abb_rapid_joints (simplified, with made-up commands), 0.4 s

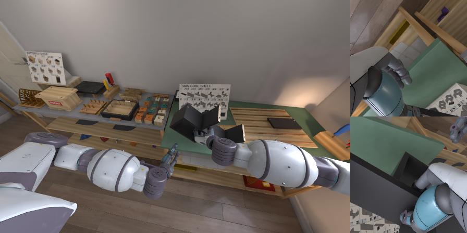R joints 68 51 -91 131 -3 -59 -56, 602 -79 236, 100 -1 -1, 0 63 -78, 9, tips 24 45 152, 31 74 155, 6 75 155. L joints 59 48 -104 134 -16 -75 -89, 472 72 130, 96 -29 -1, 1 0 100, 50, tips 21 -22 153, 30 -93 155, 6 -93 155. Torso joints 554. Base. Camera 129 14 756, 70 12 -71, 17 -99 0
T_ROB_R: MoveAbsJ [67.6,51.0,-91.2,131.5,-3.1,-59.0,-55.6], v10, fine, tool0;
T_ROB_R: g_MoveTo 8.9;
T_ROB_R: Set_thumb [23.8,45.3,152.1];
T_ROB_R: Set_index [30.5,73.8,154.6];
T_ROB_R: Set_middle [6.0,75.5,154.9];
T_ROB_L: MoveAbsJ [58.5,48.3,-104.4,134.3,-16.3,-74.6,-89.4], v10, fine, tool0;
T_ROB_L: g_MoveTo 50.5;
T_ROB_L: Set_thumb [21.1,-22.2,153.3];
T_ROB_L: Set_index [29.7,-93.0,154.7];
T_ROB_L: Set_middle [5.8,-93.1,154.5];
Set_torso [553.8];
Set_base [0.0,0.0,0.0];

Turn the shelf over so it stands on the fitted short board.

T_ROB_R: MoveAbsJ [72.0,45.7,-96.5,129.8,1.9,-71.6,-67.2], v60, fine, tool0;
T_ROB_R: g_MoveTo 0.0;
T_ROB_R: Set_thumb [28.1,75.7,138.7];
T_ROB_R: Set_index [29.5,51.7,145.5];
T_ROB_R: Set_middle [6.6,61.2,148.7];
T_ROB_L: MoveAbsJ [58.6,48.3,-104.4,134.5,-16.3,-74.7,-89.4], v10, fine, tool0;
T_ROB_L: Set_thumb [21.0,-22.4,153.3];
T_ROB_L: Set_index [29.7,-92.7,154.4];
T_ROB_L: Set_middle [5.8,-93.1,154.0];
Set_base [0.0,0.1,0.0];
